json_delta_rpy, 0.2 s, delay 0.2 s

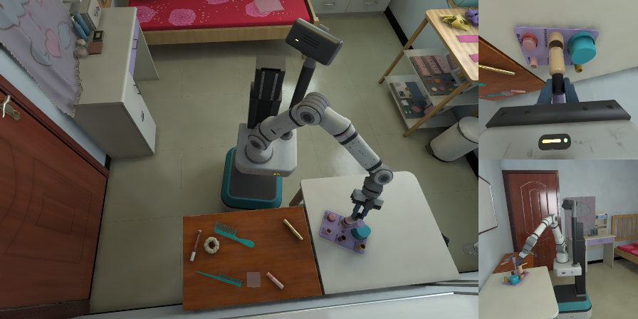R 438 432 141, 57 -10 -82, 18 98 0, 22. Base. Camera 739 -78 1194, -44 -2 -90, -9 100 2

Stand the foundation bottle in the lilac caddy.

{"arm": {"position": {"x": -0.6, "y": -0.4, "z": -13.1}, "grip": 0.16}}
